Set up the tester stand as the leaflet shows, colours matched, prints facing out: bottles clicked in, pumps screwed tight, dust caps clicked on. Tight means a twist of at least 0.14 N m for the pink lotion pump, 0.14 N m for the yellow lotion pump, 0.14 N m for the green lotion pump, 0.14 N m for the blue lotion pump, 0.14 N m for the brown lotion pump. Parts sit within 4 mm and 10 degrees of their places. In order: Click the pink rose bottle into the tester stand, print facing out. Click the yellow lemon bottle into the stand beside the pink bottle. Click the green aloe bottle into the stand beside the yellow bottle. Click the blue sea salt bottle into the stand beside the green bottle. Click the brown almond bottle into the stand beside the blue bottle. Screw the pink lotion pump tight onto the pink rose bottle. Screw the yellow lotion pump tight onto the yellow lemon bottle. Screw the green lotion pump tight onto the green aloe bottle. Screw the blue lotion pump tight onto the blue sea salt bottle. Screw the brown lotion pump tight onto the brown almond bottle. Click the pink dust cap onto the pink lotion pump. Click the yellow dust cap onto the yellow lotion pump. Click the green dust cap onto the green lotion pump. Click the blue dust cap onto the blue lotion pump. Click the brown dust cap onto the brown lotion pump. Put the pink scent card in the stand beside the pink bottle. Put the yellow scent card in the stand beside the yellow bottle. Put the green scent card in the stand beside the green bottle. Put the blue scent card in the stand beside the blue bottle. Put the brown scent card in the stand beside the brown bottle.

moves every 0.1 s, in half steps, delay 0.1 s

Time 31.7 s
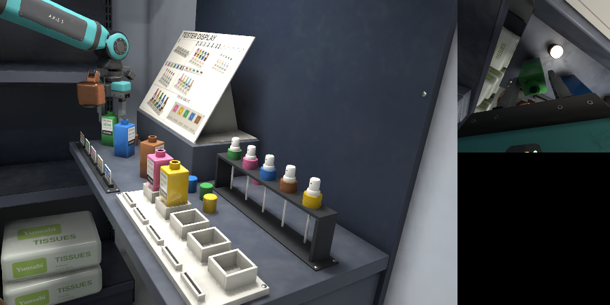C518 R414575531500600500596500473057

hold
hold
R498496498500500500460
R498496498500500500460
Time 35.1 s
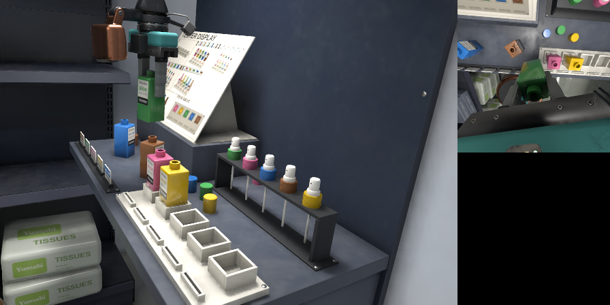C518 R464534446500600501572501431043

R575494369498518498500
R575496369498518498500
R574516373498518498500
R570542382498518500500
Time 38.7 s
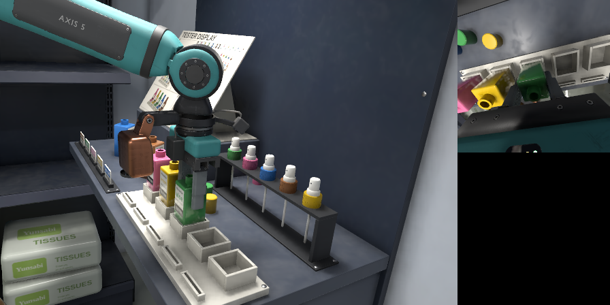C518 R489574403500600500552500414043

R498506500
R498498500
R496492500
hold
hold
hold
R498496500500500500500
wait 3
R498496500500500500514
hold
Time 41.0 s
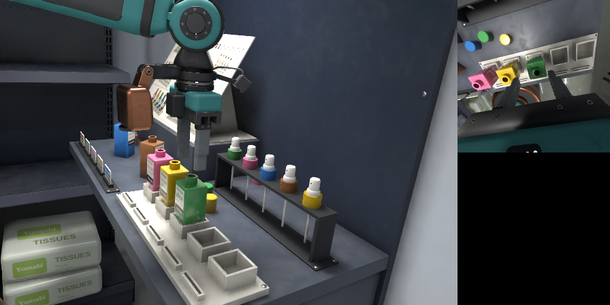C518 R486551408500600500552500414057

R432470620500498502500
R427500629500494502500
R425512631502488500500
R425518631502480500500
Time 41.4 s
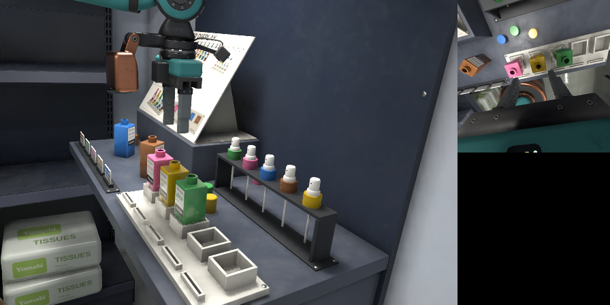C518 R476545426500600499553499415057

R425518631502472500500
R425520631502466502500
R425520631502462502500
R425520631502460502500
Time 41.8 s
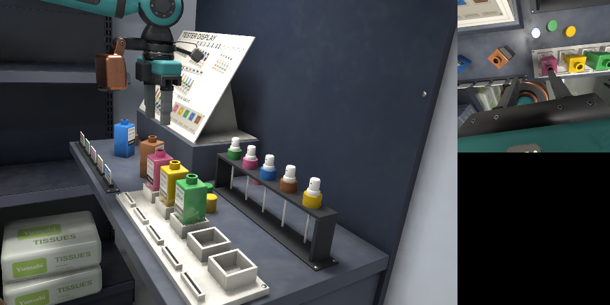C518 R463549449500600500565499424057

R425520631502458500500
R425520631502458500500
R425518629502458500500
R425520629500460502500
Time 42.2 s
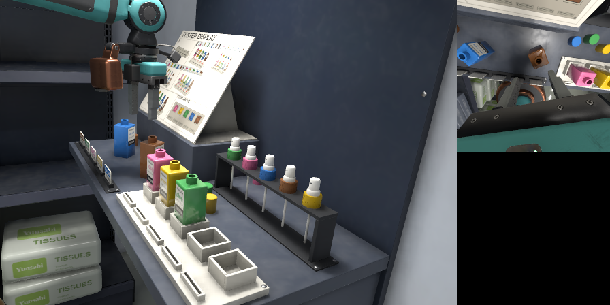C518 R449553476501600500583499445057

R425520629502462502500
R430524620502468502500
R437526608502474500500
R453526580502480500500
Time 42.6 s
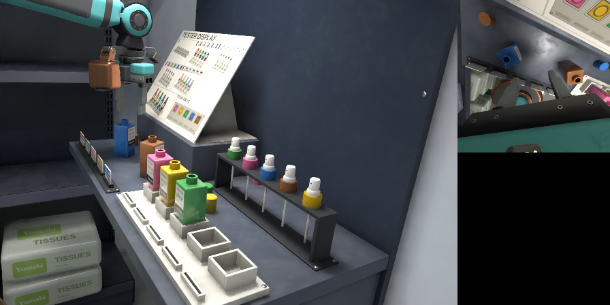C518 R437556496500600500593500462057

R467524555
R482516528502494502500
hold
hold
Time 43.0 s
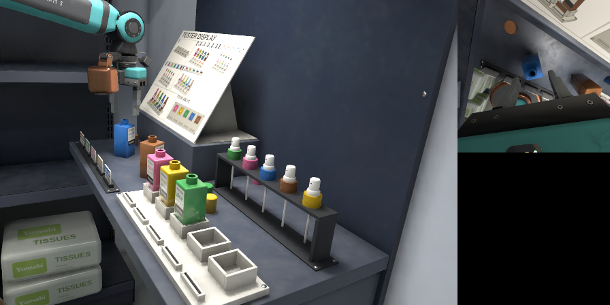C518 R431560508500600500596500471057

hold
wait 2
R500498496
hold
hold
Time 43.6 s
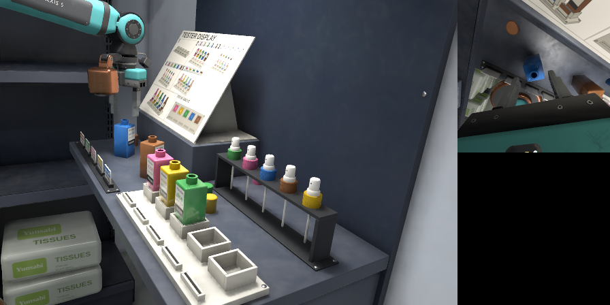C518 R431561508500600500596500471057

R498498496
hold
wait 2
R498516498
R498538498
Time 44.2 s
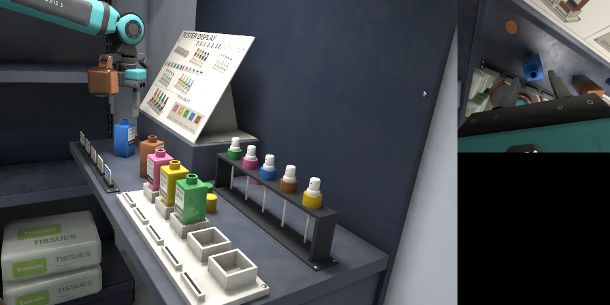C518 R431561507500600500596500471057

R500562498
R500574498
R500564498
R498548498
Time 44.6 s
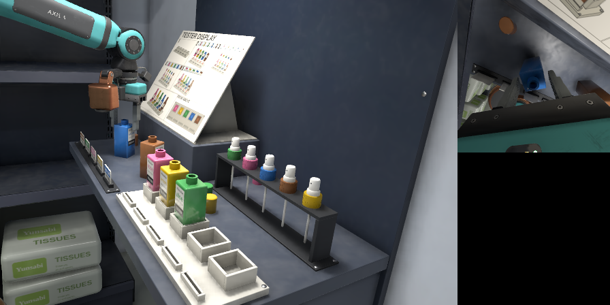C518 R431574507500600500596500471057

R498524498
hold
hold
hold
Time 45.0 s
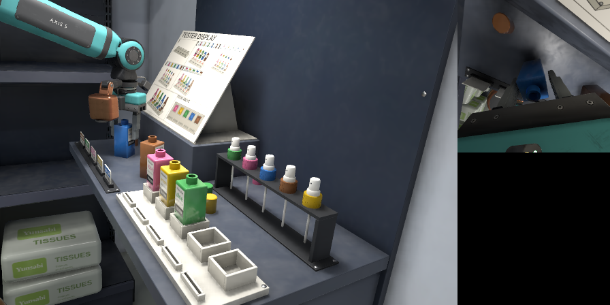C518 R431577507500600500596500471057

R498496498500500500460
R498496498500500500460
R498498498500500500460
R500498498500500500490
R500498498500500500490
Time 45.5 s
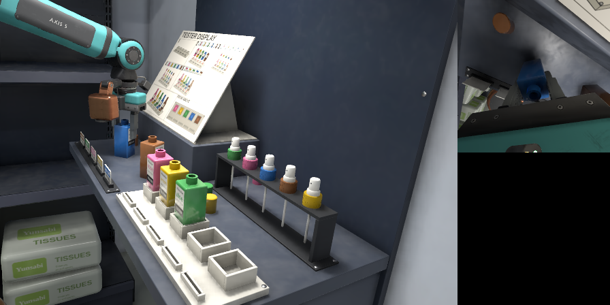C518 R431577508500600500596500471044

R500498498500500500490
hold
R498498498
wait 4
R499470494500494500500
R501440484500484500500
R508412453500462500500
R515404418500442500500
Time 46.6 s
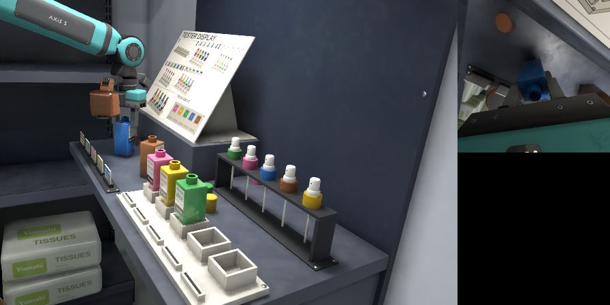C518 R431573507500600500597500475044

R525416388500426500500
R529434367500416498500
R530452355500408498500
R532460351500404498500
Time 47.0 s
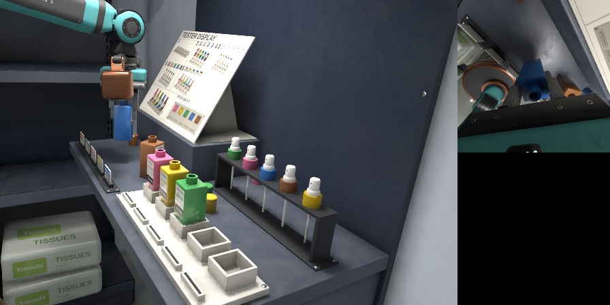C518 R436557486500600501597500524044

R532466353500400498500
R534470359498400498500
R537470366498400498500
R539470372498400498500
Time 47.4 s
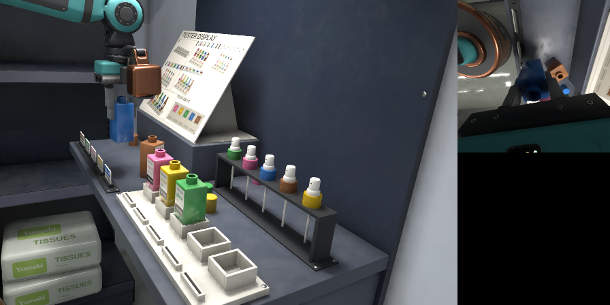C518 R441552464500600501571499570044

R544470378498400498500
R548470380500398498500
R552472383498396498500
R559472387498396498500
